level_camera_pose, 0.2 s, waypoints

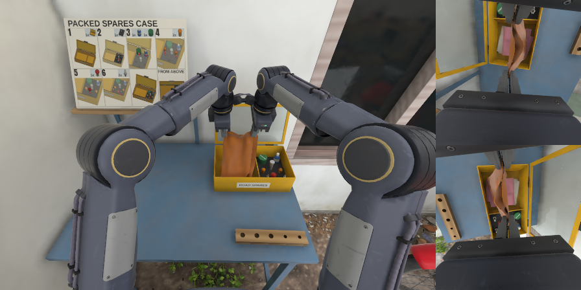R 130 409 530, -7 97 24, 1 -24 97, 3. L 22 410 531, 8 97 24, -1 24 -97, 3. Base. Head 0 41. Camera 697, 0 66 75, 100 0 0
R533602383493597524501476597003 L506603383508597524499524403003 B500500500 E500500

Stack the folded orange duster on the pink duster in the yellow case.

R533606387493597523501477597006 L505607387508597522499522403005
